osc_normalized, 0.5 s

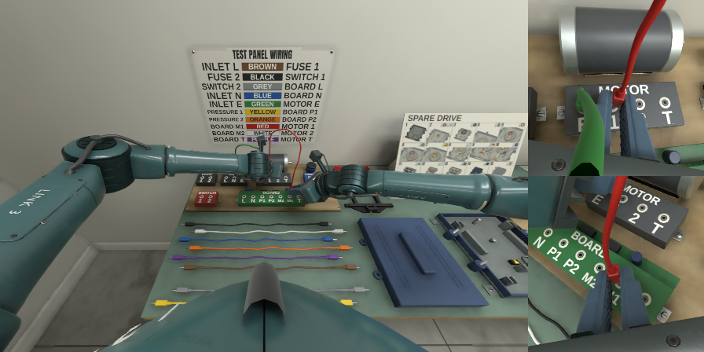R 508 -98 77, 49 52 -70, 72 -69 -1, 10. L 602 -18 75, 68 -18 -71, -26 -97 -1, 10. Base. Head 0 43. Camera 112 0 511, 73 0 -68, 0 -100 0

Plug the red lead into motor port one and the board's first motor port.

[0.005, 0.000, -0.087, 0.000, 0.000, 0.000, 1.00, 0.003, 0.002, -0.081, -0.014, 0.000, 0.000, 1.00, 0.000, 0.000, 0.000, 0.000, 0.000]
